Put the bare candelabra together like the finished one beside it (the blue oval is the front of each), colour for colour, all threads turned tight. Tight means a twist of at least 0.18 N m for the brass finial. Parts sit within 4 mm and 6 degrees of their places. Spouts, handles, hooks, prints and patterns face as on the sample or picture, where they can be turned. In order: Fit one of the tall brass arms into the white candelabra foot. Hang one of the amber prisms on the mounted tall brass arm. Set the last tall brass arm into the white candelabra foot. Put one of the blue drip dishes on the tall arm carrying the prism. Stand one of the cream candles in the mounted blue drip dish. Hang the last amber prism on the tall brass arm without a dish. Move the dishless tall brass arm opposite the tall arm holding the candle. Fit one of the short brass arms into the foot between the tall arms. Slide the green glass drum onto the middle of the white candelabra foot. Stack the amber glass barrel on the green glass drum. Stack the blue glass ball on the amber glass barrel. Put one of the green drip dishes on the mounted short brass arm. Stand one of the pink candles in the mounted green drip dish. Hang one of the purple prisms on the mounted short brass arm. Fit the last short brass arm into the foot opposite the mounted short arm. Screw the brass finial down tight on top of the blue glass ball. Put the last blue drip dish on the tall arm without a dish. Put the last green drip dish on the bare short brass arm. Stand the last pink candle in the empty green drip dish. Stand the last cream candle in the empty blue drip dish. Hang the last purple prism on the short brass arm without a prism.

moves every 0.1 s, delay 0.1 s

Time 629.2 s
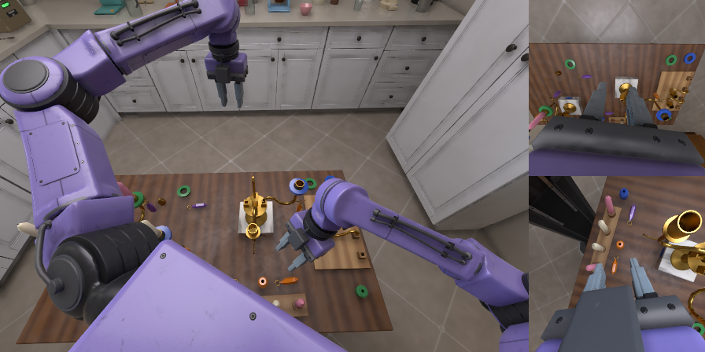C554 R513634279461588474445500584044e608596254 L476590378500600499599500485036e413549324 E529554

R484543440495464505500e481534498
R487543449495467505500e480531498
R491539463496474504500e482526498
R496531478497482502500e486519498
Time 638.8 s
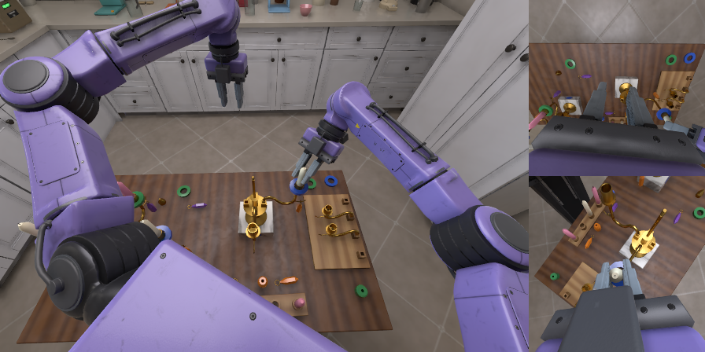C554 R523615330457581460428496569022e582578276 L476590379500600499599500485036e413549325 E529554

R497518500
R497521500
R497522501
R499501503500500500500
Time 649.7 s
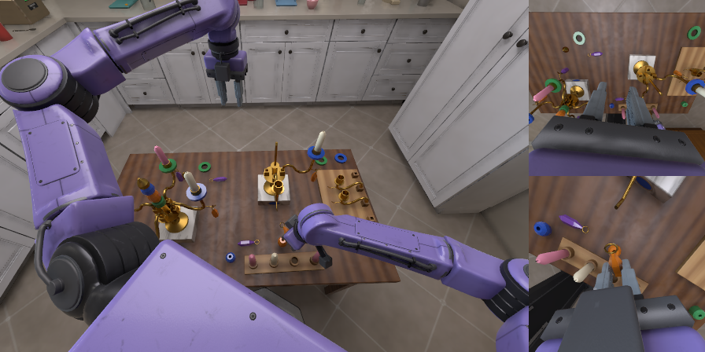C554 R519659305481595524576499565019e605593258 L476589378500600499599500485036e414548324 E529554

R482487502519530512500e496520494
R483488504519530510500e489524499
R486490505518527507500e484525502
R489492506516524505500
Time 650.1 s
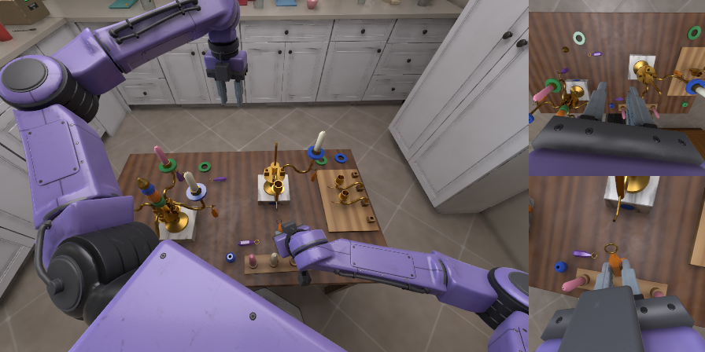C554 R513655306482585550594499535019e604599256 L476589378500600499599500485036e414548324 E529554

R492494507514520504500
R494497508513517503500
R496500511511515502500
R497502513510514501500
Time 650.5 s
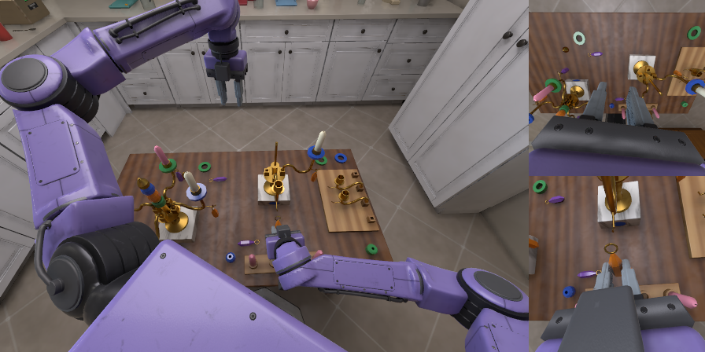C554 R510653309492574566599500512019e598606257 L476589378500600499599500485036e414548324 E529554

R498503510507510500500
R499502506
R500500502
hold
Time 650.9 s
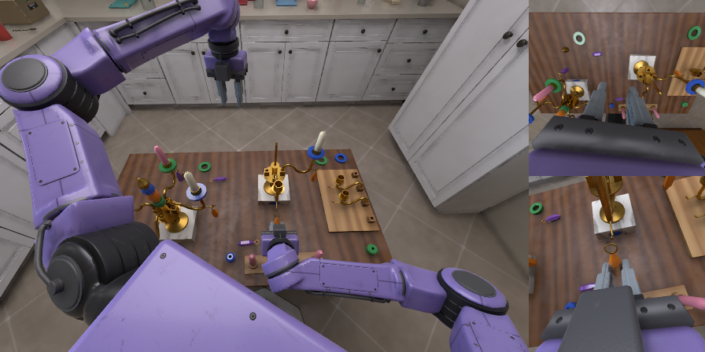C554 R510654312499569572600500501019e593611258 L476589378500600499599500485036e414548324 E529554

hold
hold
R500504506
R501508511
R501511514
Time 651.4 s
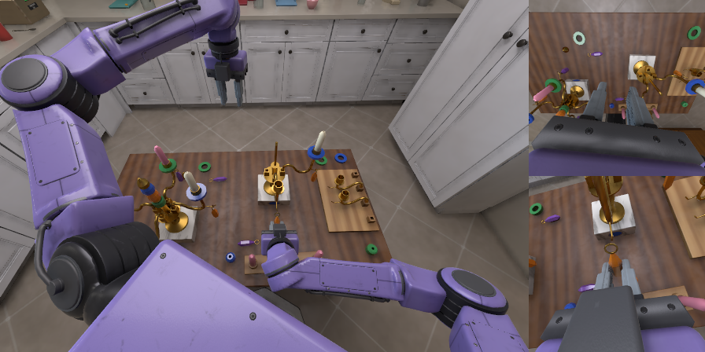C554 R510654313499569572600500501019e593611258 L476589378500600499599500485036e414548324 E529554

R501511514
R500511512
R500510511
R500510510e497502500
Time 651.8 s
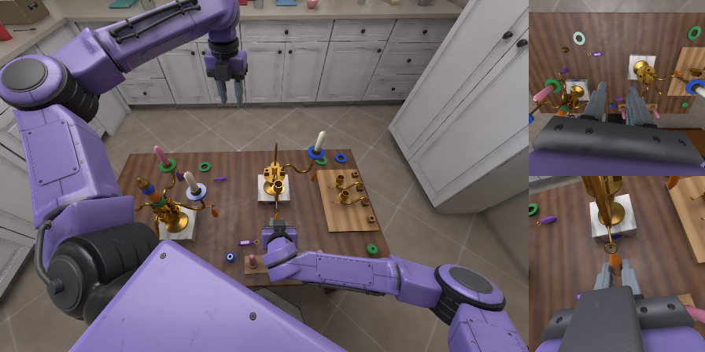C554 R510658317499569572600500501019e592610260 L476589378500600499599500485036e414548324 E529554

R500509509
R500507506
hold
hold
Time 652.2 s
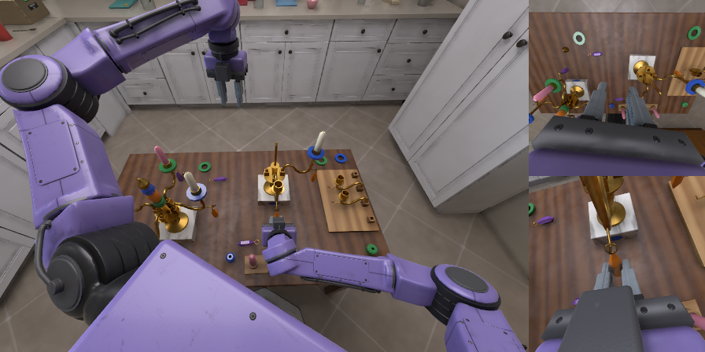C554 R510661320499569572600500501019e591611260 L476589378500600499599500485036e414548324 E529554

hold
R500500500500500500516 L503492495499495500500
R500499498 L507486489498489500516
R500492488 L514487478496480500500
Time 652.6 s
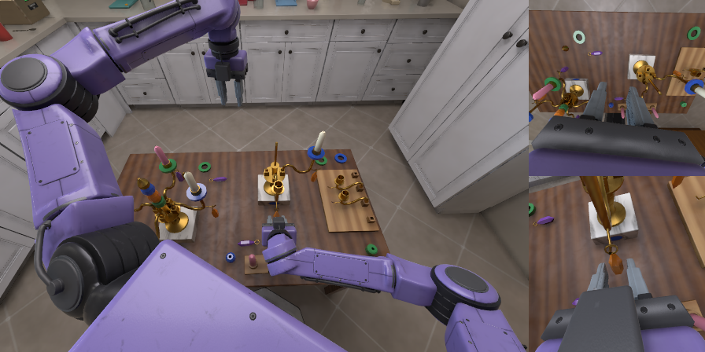C554 R510661320499569572600500501035e591611260 L476588378500600499599500488036e414548324 E529554

R501484476 L521494467494474499500
R503478471499500500500 L527504458493469499500
R507475474497500500500 L530511453493467498500
R520470486494501500500 L532517451493466497500e496497496
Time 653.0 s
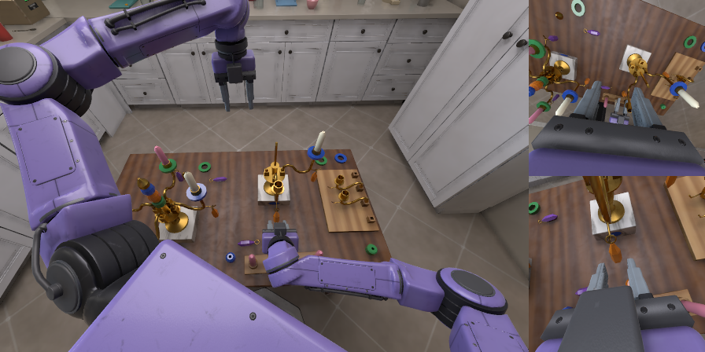C554 R510656313499569572600500502035e593611258 L484586367502600493598499519052e415544323 E529554

R535465499491501500500 L533520451494466496500e495500497
R552462508489502500500e539471484 L534523451494466496500e496501498
R563460512487502500500e544465478 L535525451494466495500
R570459512487502500500e544463472 L534527451494466495500
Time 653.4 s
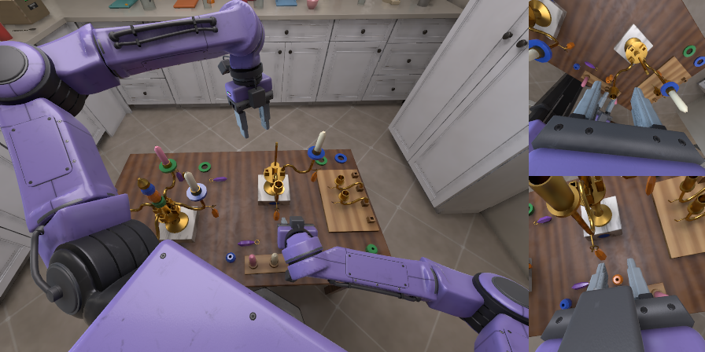C554 R523645312500576564600500500035e602605255 L495593350510599489583498556052e414543321 E529554

R573459511487502500500e541461469 L533529452495466494500
R574460508487502500500e536464466 L531533456496467493500
R574461506487502500500e532464465 L529535461497469493500
R575461502486502500500e527468464 L522535471497475494500
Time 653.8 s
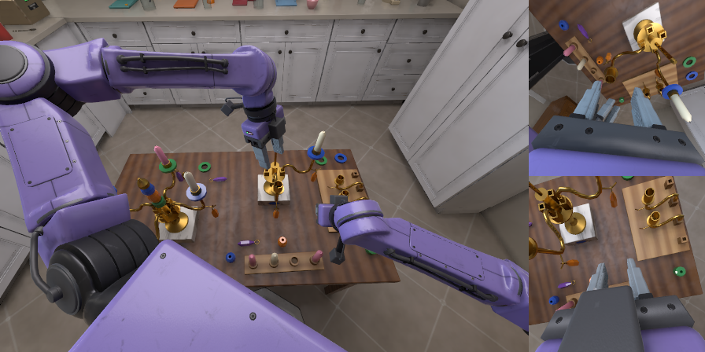C554 R547631316501585552600500498035e616593245 L506604335521597490555497584052e413542321 E529554

R575461499486502501500e523469464 L514530482498482495500
R576460495486502501500e519472465 L507521491
R575461492487502501500e514474469
R575461488487501501500e511477471
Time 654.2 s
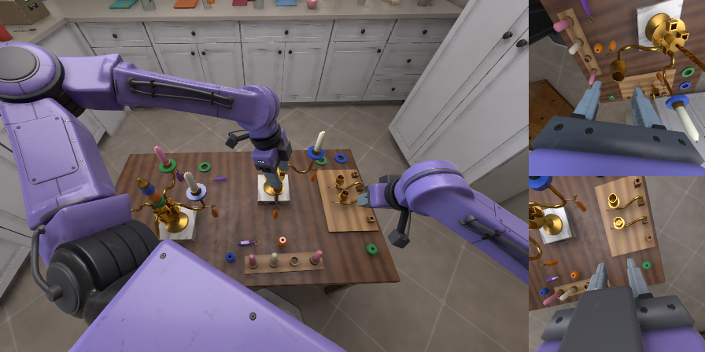C554 R572619315502593538600500496035e624582233 L511613329527596493536497593052e414543322 E529554

R575461484487501501500e509477473 L500500500500500500500
R574462480486502501500e507479477
R574463476486502501500e504479480 Le501500500
R573464473486502500500e503481482
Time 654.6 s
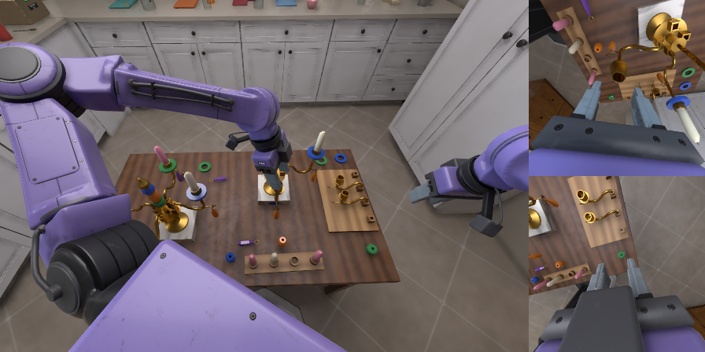C554 R597606310501597523600500494035e628575223 L511614329528596493536497593052e414543322 E529554

R572465470487502500500
R569466468487502501500
R565469468488502501500
R555476473490501501500
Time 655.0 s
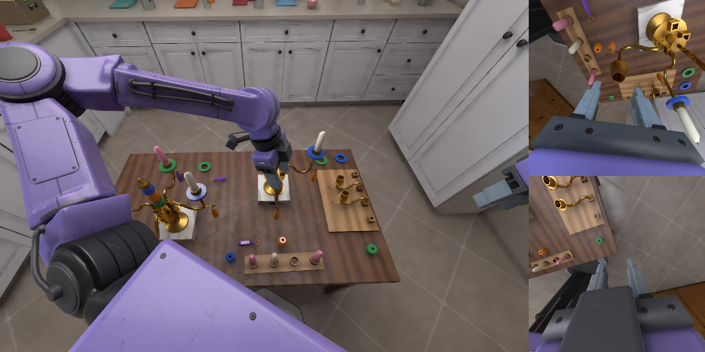C554 R621594300500600508600500492035e629568217 L511613329528596493536497593052e414543322 E529554

R543483480492501500500e499491498
R527490488
hold
hold
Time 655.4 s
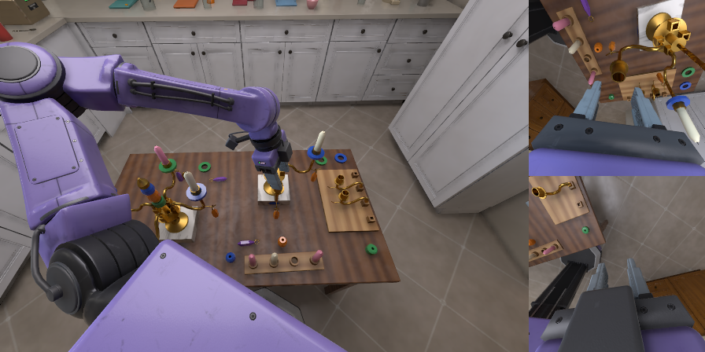C554 R634588294499600500600501491035e628564216 L511613329527596493536497593052e414543322 E529554

hold
hold
L499510500
L499520501500499500500
L499527501
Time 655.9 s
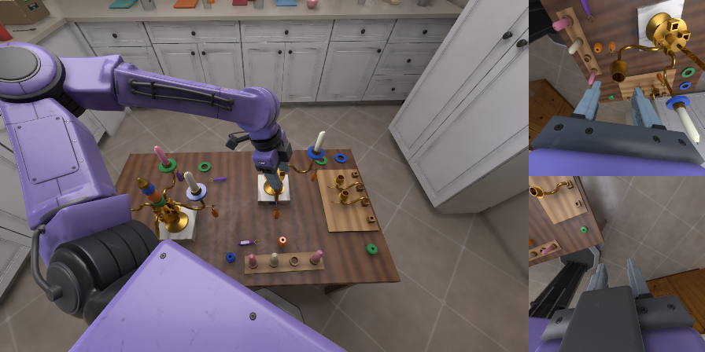C554 R635588294500600500600500491035e628564216 L511614329528596493536496593052e414543322 E529554

L500528501
L500524500
L500520500
L500512500
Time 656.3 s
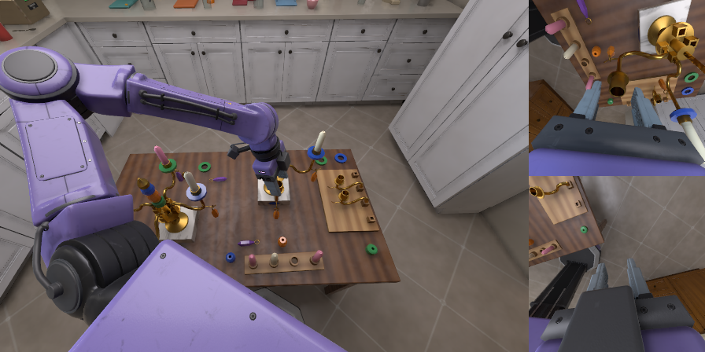C554 R635588294500600500600500491035e628564216 L511623329527596493536497593052e416545324 E529554

hold
hold
hold
L500500500500500500460
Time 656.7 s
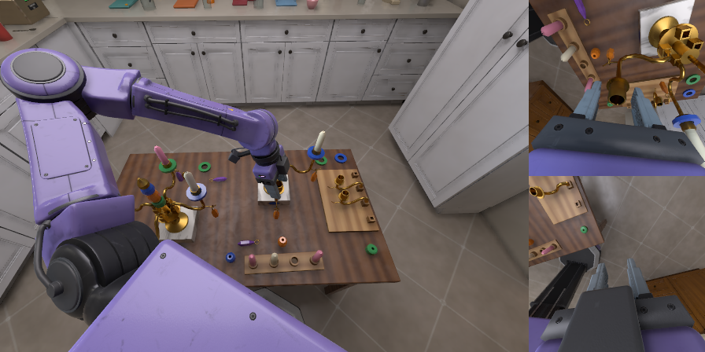C554 R635588294500600500600500491035e628564216 L511626329528596493536497593052e416546325 E529554

L500500500500500500460
L500500500500500500463
hold
hold
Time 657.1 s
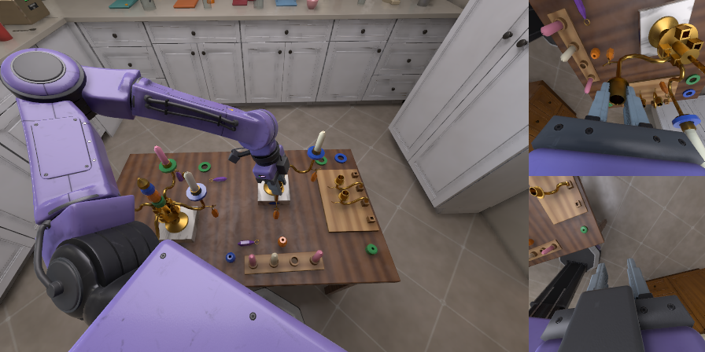C554 R635588294500600500600500491035e628564216 L511626329528596493535497593027e416546325 E529554

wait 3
L499488499
L499477499
L498465497500502500500
L494462496501506500500e487497491
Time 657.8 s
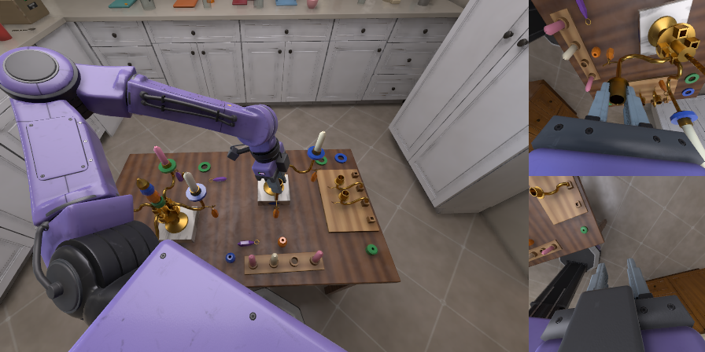C555 R635588294500600499600500491035e628564215 L510622329527596492535497593027e416545323 E529554

L480464495500515500500
L464470496500523500500
L451479498499530500500
L444487501499534500500
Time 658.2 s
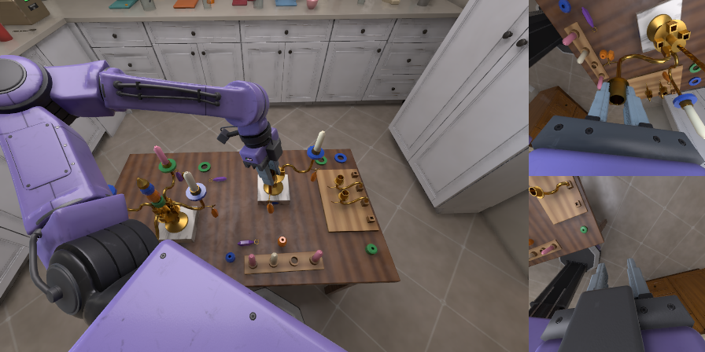C554 R635588294500600500600500491035e628564216 L503610328526596488552497586027e408546320 E529554

L445494507499536500500
L449497512500536501500
L454500519500536501500
L459501524500536501500
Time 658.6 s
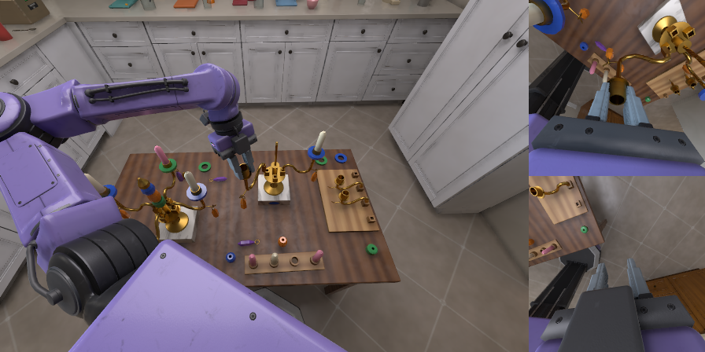C554 R635588294500600500600500491035e629564216 L485608330519596478581498558027e397557314 E529554

L464502530499537501500
L470503534500537501500
L478505540500536501500
L486506544501536501500
